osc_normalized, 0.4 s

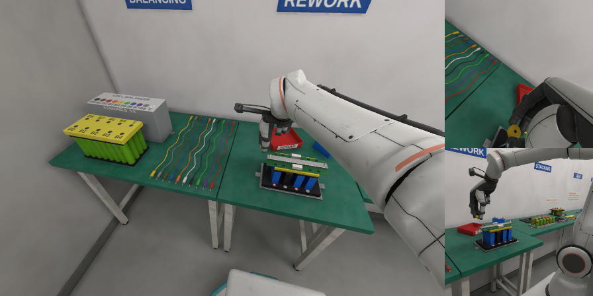R 538 130 202, 0 0 -100, 100 -1 0, 17, tips 21 44 177, 34 83 178, 9 81 177, -15 61 79, -31 60 72. Base. Camera 22 175 626, 72 16 -67, 22 -98 0

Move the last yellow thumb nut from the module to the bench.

[-0.145, 0.287, -0.309, 0.000, 0.000, 0.000, 0.98, 0.000, 0.018, -0.006, -0.005, -0.010, -0.001, -0.005, -0.009, -0.002, 0.000, 0.000, 0.000, 0.000, 0.000, 0.000, 0.000, 0.000, 0.000]
